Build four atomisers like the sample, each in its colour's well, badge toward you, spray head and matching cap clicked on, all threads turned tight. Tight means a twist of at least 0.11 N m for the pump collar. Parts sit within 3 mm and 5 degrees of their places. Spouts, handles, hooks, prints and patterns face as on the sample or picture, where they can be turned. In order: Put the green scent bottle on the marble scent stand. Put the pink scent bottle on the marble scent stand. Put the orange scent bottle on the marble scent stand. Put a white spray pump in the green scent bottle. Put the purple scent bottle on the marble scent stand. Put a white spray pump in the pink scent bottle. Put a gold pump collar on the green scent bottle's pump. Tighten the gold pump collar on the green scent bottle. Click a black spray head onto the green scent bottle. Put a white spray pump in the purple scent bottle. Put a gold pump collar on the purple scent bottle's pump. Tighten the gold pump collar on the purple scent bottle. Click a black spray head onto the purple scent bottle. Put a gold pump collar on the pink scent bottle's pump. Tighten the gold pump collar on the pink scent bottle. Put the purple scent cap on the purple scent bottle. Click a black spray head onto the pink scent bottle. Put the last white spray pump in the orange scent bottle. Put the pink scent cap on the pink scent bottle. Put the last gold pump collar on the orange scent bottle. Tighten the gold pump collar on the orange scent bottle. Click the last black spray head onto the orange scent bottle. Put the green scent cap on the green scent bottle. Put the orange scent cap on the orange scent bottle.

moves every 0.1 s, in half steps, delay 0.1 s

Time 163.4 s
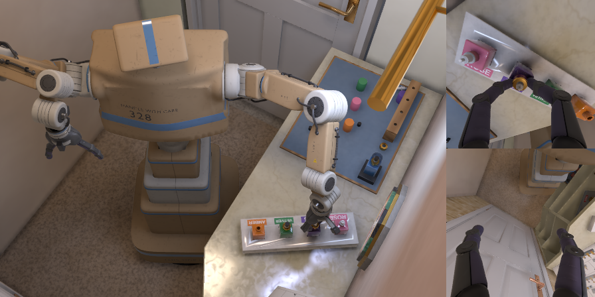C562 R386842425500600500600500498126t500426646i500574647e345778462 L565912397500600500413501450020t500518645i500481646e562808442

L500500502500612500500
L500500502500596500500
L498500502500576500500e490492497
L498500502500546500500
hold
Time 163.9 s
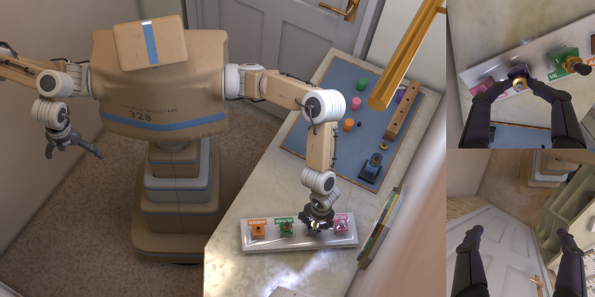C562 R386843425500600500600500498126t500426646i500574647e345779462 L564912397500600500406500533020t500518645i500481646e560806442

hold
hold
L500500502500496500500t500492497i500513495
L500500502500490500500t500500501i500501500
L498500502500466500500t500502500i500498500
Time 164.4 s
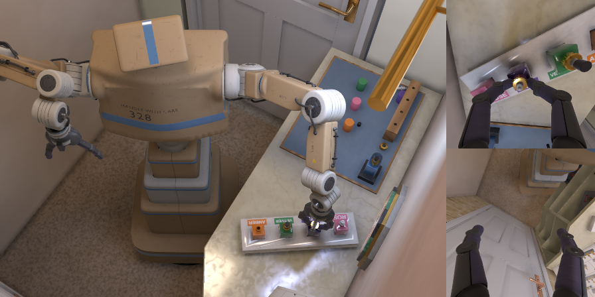C562 R386842425500600500600500498126t500426646i500574647e345779462 L565912397500600500406500534021t500518646i500481646e560806442

L498502502498438500500t500504500i500496500
L500502502498412500500t500503499
L500500504500398500500
L498500504500392500500t500502500
L498500502500390500500t500502500i500499500
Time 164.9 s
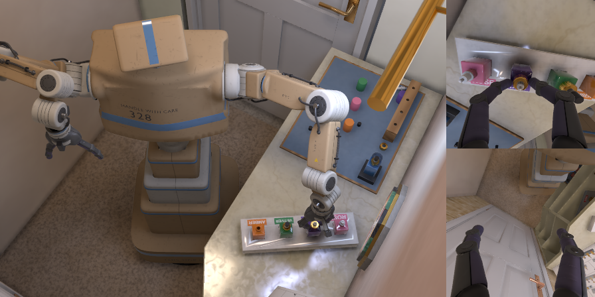C562 R386842425500600500600500498126t500426646i500574647e345779462 L565912397500600500406500466029t500523646i500477646e563809443

L498500502500388500500
L498502502500386500500
L498502502500390498500e512520501
L500500502500390498500
L500500502500388500500
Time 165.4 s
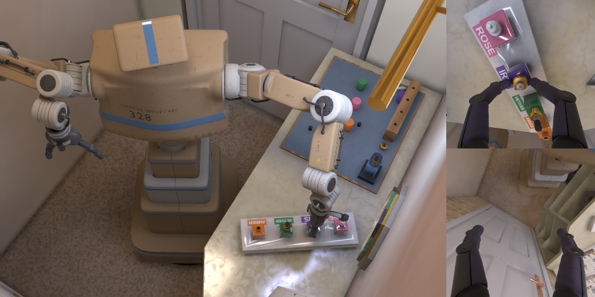C562 R386842425500600500600500498126t500426646i500574647e345779462 L565912397501600500481500402032t500524646i500476646e567813445

L498502502500392500500
L498502502500406500500
L498500502500426500500
L498500502500458500500
hold
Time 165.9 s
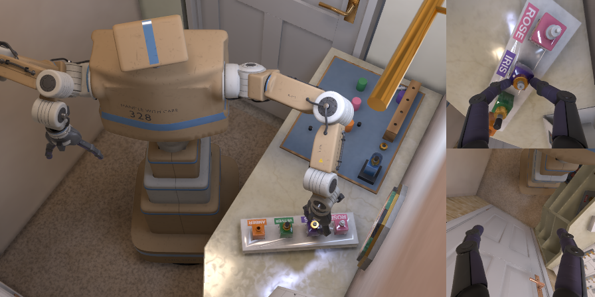C562 R386842425500600500600500498126t500426646i500574647e345779462 L565912397500600500560500420032t500524646i500476646e569817445

hold
hold
L500500504498502500500t500496500i500504500
L500500504498504500500
L498502502500504500500t500496500
Lt500496500i500504500
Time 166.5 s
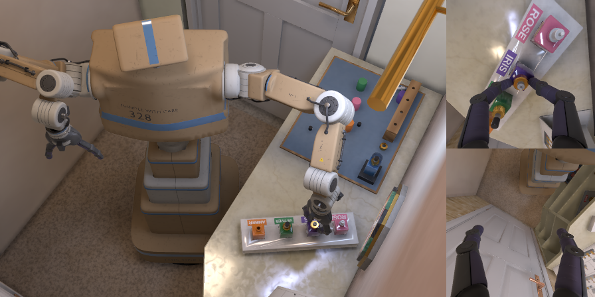C562 R386842425500600500600500498126t500426646i500574647e345778462 L565912397500600500561499421027t500522646i500478646e570817446

L498500502t500501500i500504500
L498500504500506500500t500501500i500499500
L498500504500530500500t500493498i500510497
L498502502500558500500t500484494i500519492
L500502502500584500500t500480492i500527488e494492496
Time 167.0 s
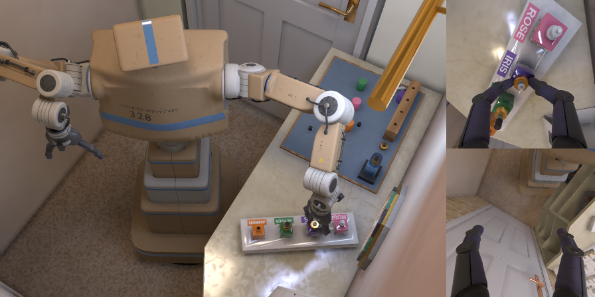C562 R386842425500600500600500498126t500426646i500574647e345778462 L565912397500600500553500415024t500521646i500481646e569816446

L498500502500600500500
L498500502500606500500t500482493i500527488
L498500502500610500500
L498500502498608500500
L498500502498608500500
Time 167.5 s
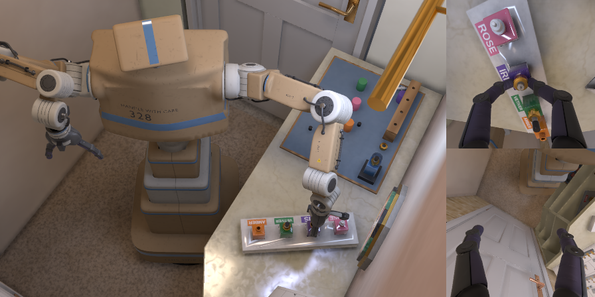C562 R386842425500600500600500498126t500426646i500574647e345778462 L565912397500600500466500406020t500519645i500482646e567813444

L498500502500610500500e488486495
L500500502500608500500
L500500502500592500500
L498500502500574500500
L498500502500542500500
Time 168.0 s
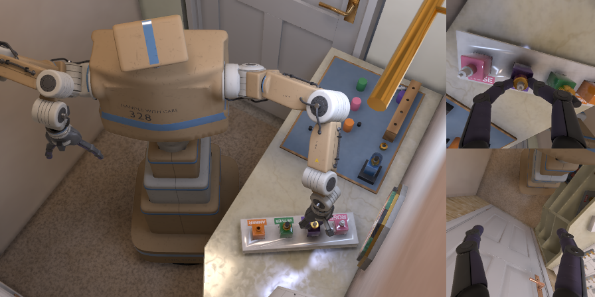C562 R386842425500600500600500498126t500426646i500574647e345779462 L565912397500600500404500473020t500519645i500482646e564809443

hold
hold
hold
L498500502500518500500
L498500502500532500500
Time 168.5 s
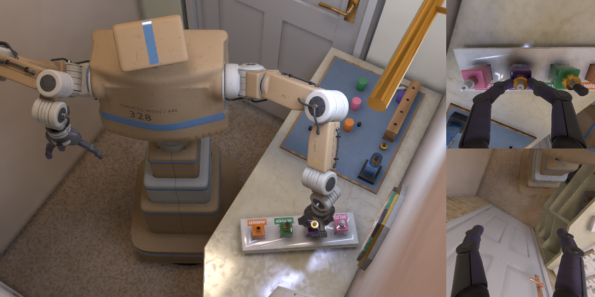C562 R386842425500600500600500498126t500426646i500574647e345779462 L565912397500600500400500491020t500518645i500482646e563808443

L498500502500526500500
hold
hold
L498500502498516500500
L498500502498532500500
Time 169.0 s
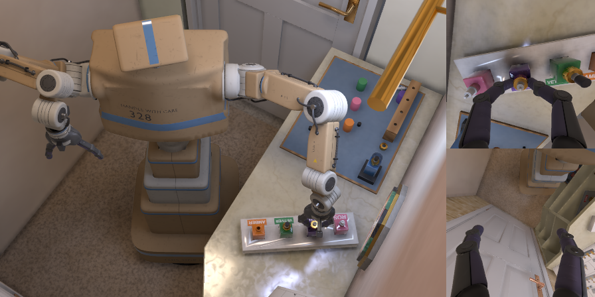C562 R386842425500600500600500498126t500426646i500574647e345779462 L565912397500600500400500507020t500518645i500482646e562808442

L498500502500524500500
L498500502500510500500
hold
hold
L498500502500518500500
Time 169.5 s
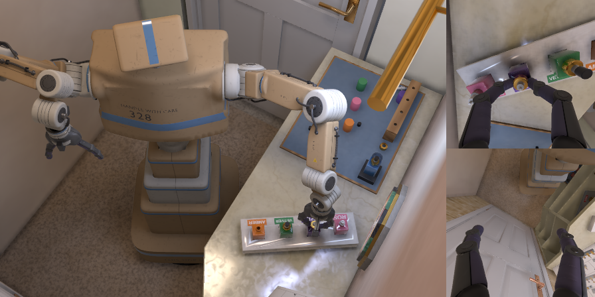C562 R386842425500600500600500498126t500426646i500574647e345779462 L565912397500600500403500522020t500518645i500482646e561807442

L498500502500532498500
L498500502500524498500
L500500502500510500500
hold
hold
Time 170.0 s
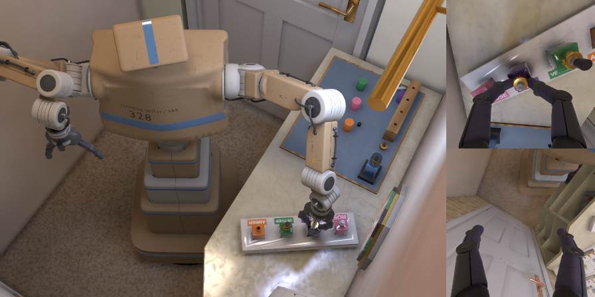C562 R386842425500600500600500498126t500426646i500574647e345779462 L565912397500600500407500537020t500519645i500482646e560806442

L498498502t500486494i500521491
L498494502t500495499i500507498
L498478504t500501500i500499500
L501460508500500500500t500503500i500497500
L504458524500492500500t500505499i500496499
L507470544500480500500t500506500i500493500
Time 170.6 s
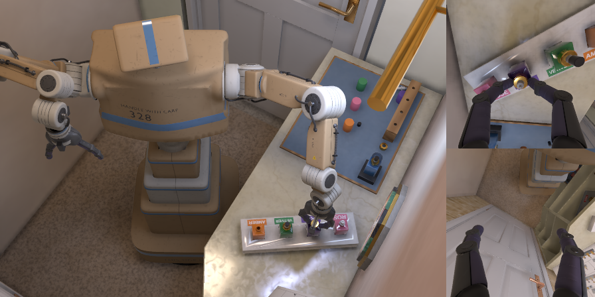C562 R386842425500600500600500498126t500426646i500574647e345778462 L565908397500600500407500537023t500520646i500480646e560803444

L516488575500462500500e541490565
L521502601500448500500
L523512617500434500500
L523516623502422500500t500501500
L523518621502418500500
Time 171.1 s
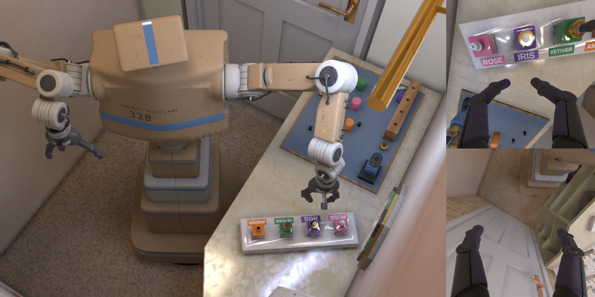C562 R386842425500600500600500498126t500426646i500574647e345779462 L569904418500600499400500499036t500526646i500474646e572802464

L523518617502416500500e521504597
L521520617502412500500e504490588
L520518615502412500500
L520516613502414500500
L522516613502414500500
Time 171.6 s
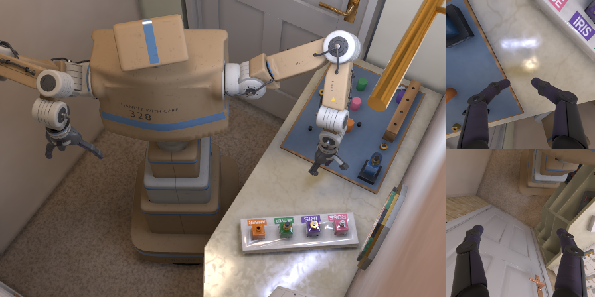C562 R386842425500600500600500498126t500426646i500574647e345779462 L575909449500600499430499429037t500527646i500474646e576802490

L522516613502412500500
L522516615502412500500
L523518619502414500500
L523518621500416500500
L523518625500418500500
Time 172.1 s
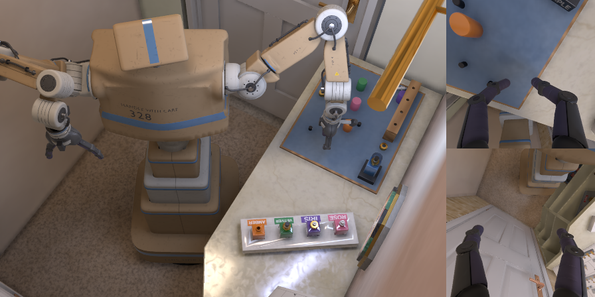C562 R386842425500600500600500498126t500426646i500574647e345779462 L581913478500600499503499400037t500527646i500474646e570798509

L521520621502426500500
L518528611502438500500
L515534589502452500500e496512522
L508536558502470500500e512510493
L504534530502484500500e521510480
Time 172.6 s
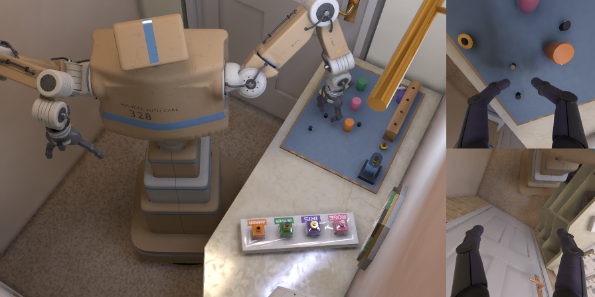C562 R386842426500600500600500498126t500426646i500574647e345779462 L587920507500600499561499421037t500527646i500474646e564801523

L501522512e513506485
hold
hold
hold
L500506500t500495500i500504500
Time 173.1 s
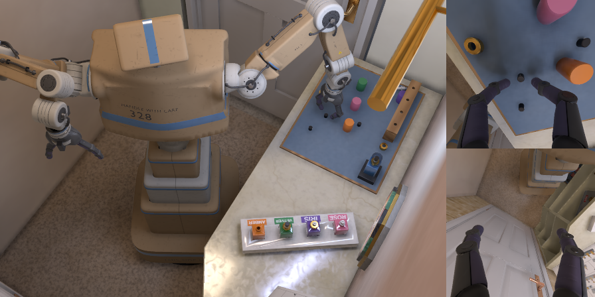C562 R386842426500600500600500498126t500426646i500574647e345779462 L587924511500600500567500426037t500527646i500474646e567803520

L498512500
L498516500i500504500
L498520502t500496500i500504500
L498520502t500496500i500504500
L498516500t500496500i500504500
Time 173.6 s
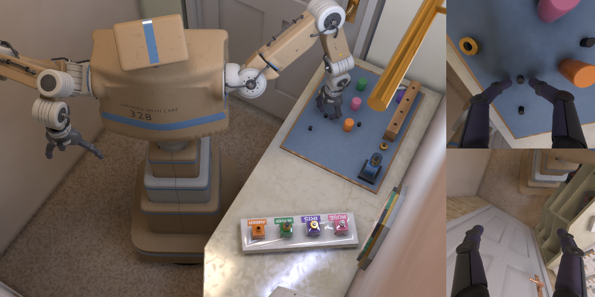C562 R386842426500600500600500498126t500426646i500574647e345779462 L587927511500600500567500426027t500522646i500478646e569805520

Lt500496500i500504500
Lt500496500i500504500
Lt500496500i500504500
Lt500496500i500504500
Lt500496500i500504500
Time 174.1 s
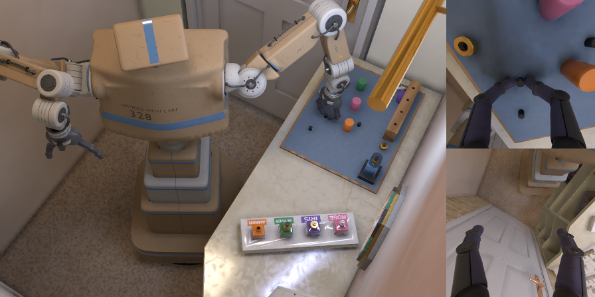C562 R386842426500600500600500498126t500426646i500574647e345779462 L587929511500600500567500426015t500515646i500483646e570807520

L498498502t500495500i500504500
L498482500t500499499i500502499
L497462492t500496498i500507497
L492450469500494500500t500494497i500512495
L486450439500488500500t500492497i500513495
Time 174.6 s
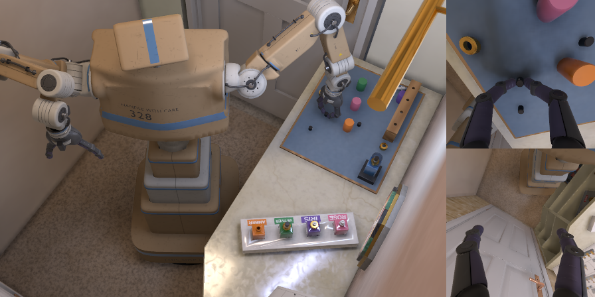C562 R386842426500600500600500498126t500426646i500574647e345779462 L587925510500600500567500426011t500513646i500485646e568803520

L479458411500484500500t500492497
L474468392500480500500
L473474382500478500500
L473474378500476500500t500492497
L473474378498474500500
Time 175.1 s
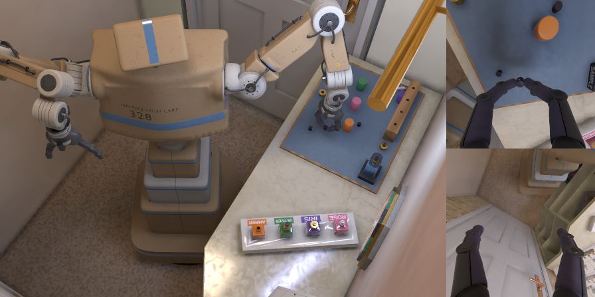C562 R386842425500600500600500498126t500426646i500574647e345779462 L582914486501600501577500437009t500513646i500487646e568795509

L473476380498472500500
L473474378498470500500
L473474376498470500500
L473472376498470500500
L473474378498472500500
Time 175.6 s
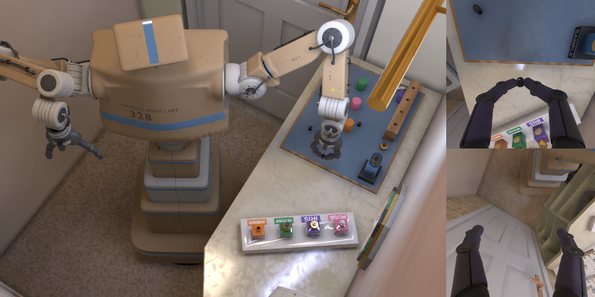C562 R386842425500600500600500498126t500426646i500574647e345779462 L576907453500600501591500459009t500512646i500487646e573797490

L473474380496472500500
L473472380496474500500
L473472380498476500500
L471474378498476500500
L471482382496480500500
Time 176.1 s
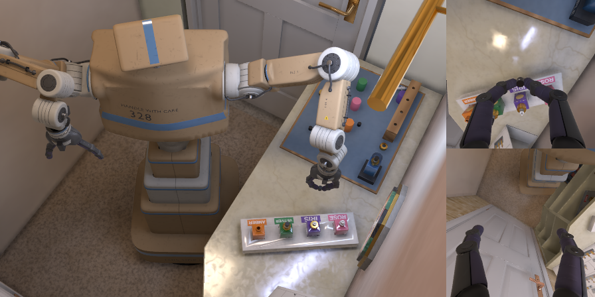C562 R386842425500600500600500498126t500426646i500574647e345779462 L570899421500600501599500483009t500512646i500487646e571799467

L474490392496484500500
L483512427498490500500e471520436
L489526461498494500500e489526459
L497522484
hold
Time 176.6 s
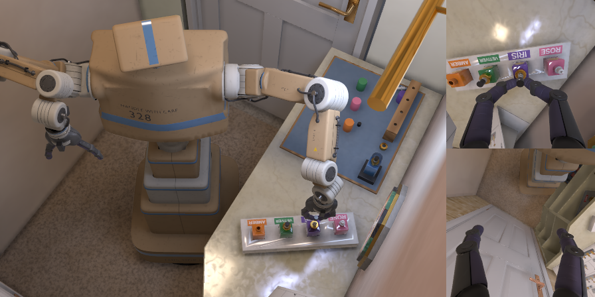C562 R386842425500600500600500498126t500426646i500574647e345779462 L564900397500600501600500497009t500512646i500487646e562803447

L500502502
hold
L498502502498502500500t500490496i500514495
L500504504498510500500t500484493i500522490
L500508504498516498500t500484492i500523489
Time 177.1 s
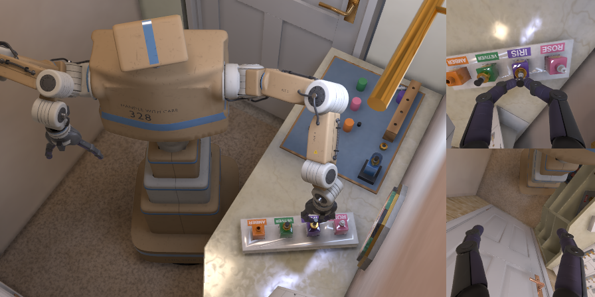C562 R386842425500600500600500498126t500426646i500574647e345779462 L564901396500600500600500496009t500512646i500487646e562803446

L500512504500512500500t500483492i500524488
L498514504t500484492
L498512502
L498510502
L500508502
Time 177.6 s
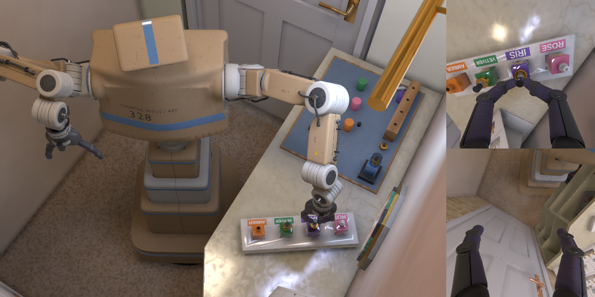C562 R386842425500600500600500498126t500426646i500574647e345779462 L564904397500600500599500488008t500511645i500487646e563804446

L500508502
L500510502
L498512504
L498512504
hold
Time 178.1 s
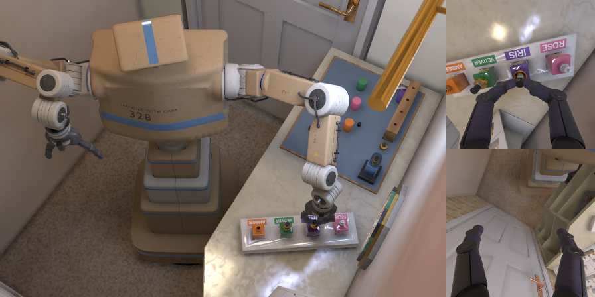C562 R386842425500600500600500498126t500426646i500574647e345779462 L565905397500600499599500488008t500511645i500487646e563805446

L498510504500500500500
hold
hold
Lt500481491i500528486
L498512504t500477488i500533481
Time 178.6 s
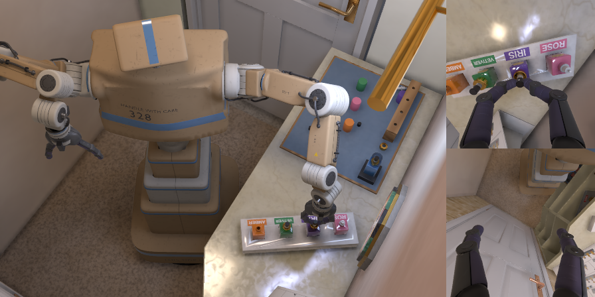C562 R386843425500600500600500498126t500426646i500574647e345779462 L565905397500600499599499489008t500511645i500487646e563805446

L498516504i500534480
L498518504
Lt500477487
hold
L498506504
L498500504
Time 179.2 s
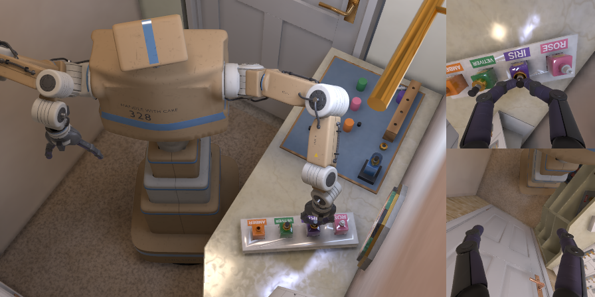C562 R386842425500600500600500498126t500426646i500574647e345779462 L565906397500600499599500489007t500511645i500488645e563806445

L498500502
L498500502
hold
hold
L498500502500510500500
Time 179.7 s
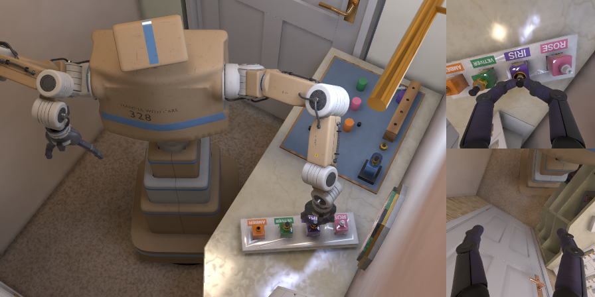C562 R386842425500600500600500498126t500426646i500574647e345779462 L565906397500600499599500488007t500511645i500487645e563806445

L498498502500516500500
L498498502500512500500
hold
hold
Lt500482491i500527486
L498494504t500494498i500510497
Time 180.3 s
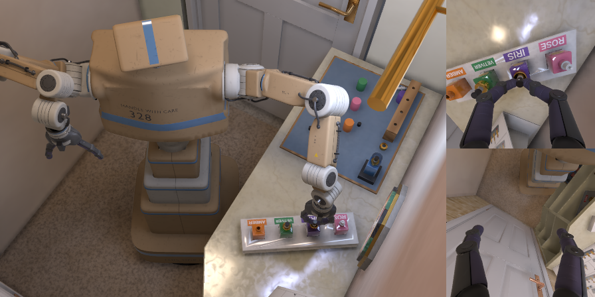C562 R386842425500600500600500498126t500426646i500574647e345779462 L565906397500600500598500481007t500511645i500487646e563805445

L500478504t500501500i500499500
L502466506t500503500i500497500
L507472516498490498500t500505499i500495499
L516490527500474500500t500518500i500483500
L527514540500452500500
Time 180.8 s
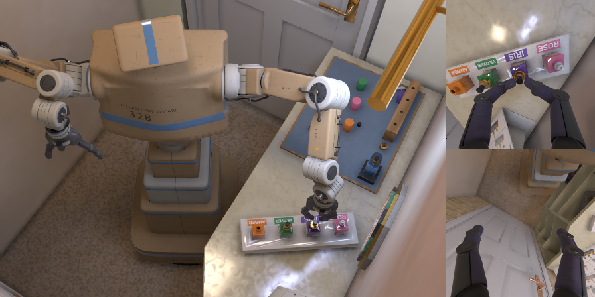C562 R386842425500600500600500498126t500426646i500574647e345779462 L566900399500600499599499486016t500516645i500483646e563802449

L534532548500434500500t500513501i500488501
L532540550500422500500i500495500
L530542550500416500500
L530544548502414500500t500501500
L532544548500412500500
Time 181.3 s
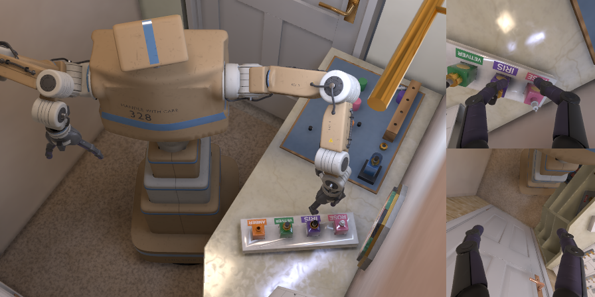C562 R386842425500600500600500498126t500426646i500574647e345779462 L574909411500600499587500550046t500531646i500469647e573809458

L532544548500416500500
L530544550500422500500
L525538542500438500500
L518528531500460500500
L509516519500480498500
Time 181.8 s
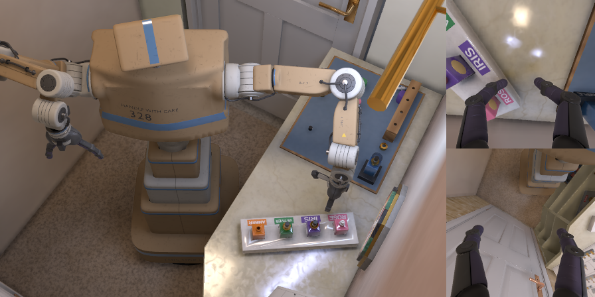C562 R386842426500600500600500498126t500426646i500574647e345779462 L582920422500600499536501593047t500532646i500469646e582821469

L503506508500494498500
hold
hold
B500500501
L498500502500500500500 B497499508
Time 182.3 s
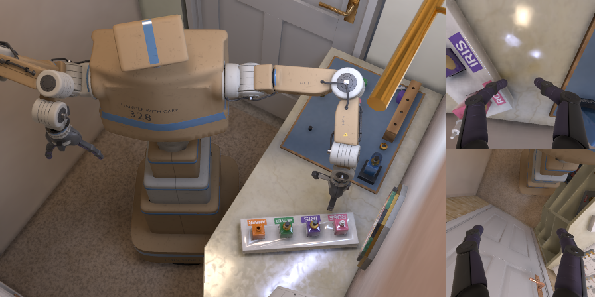C562 R386842425500600500600500498126t500426646i500574647e345779462 L583921424500600500531500595047t500532646i500469646e583824471

B490498520
B483497535
B478496548
B473494559
B469493567
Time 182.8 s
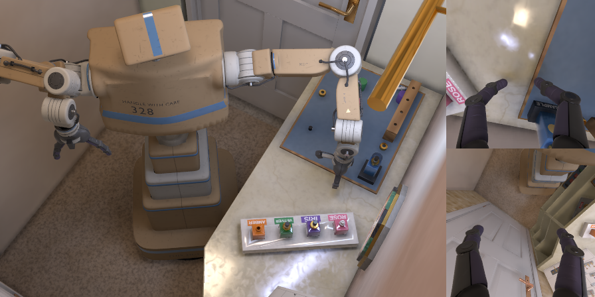C562 R393842427500600500600500510126t500426646i500574647e347779460 L589921449500600500520500598047t500532646i500469646e584824491

B467493572
B466492575
B466492575
B470493567
B473494560
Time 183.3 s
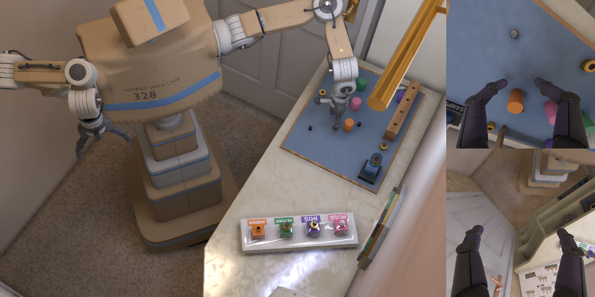C562 R408842433500600500593500536126t500426646i500574647e355779452 L591921506500600500493500600047t500532646i500469646e575824544

B477495550
B483497538
B490498522
hold
hold
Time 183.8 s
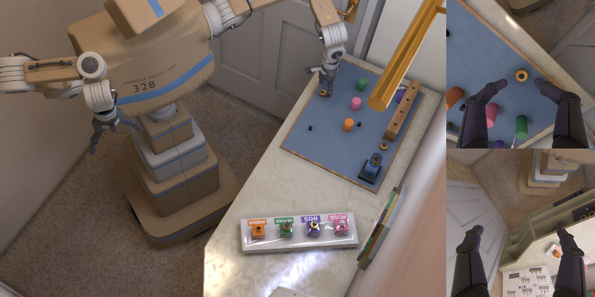C562 R415842438500600500587500549126t500426646i500574647e361779449 L586921536500600500479501598047t500532646i500469646e563823575

hold
hold
hold
hold
hold
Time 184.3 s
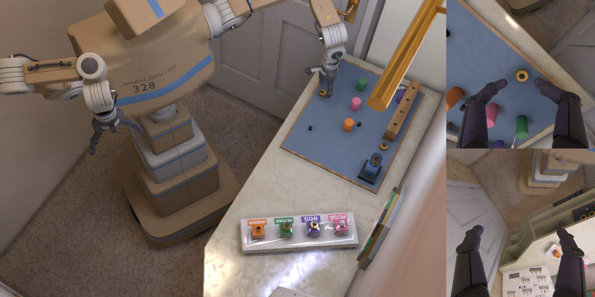C562 R415842438500600500587500548126t500426646i500574647e361779449 L586921536500600500479500598047t500532646i500469646e563823576

hold
L496506502t500495500i500505500
L496516504
L496528504t500495500
L498534502t500495500i500505500
L498530502t500495500i500505500
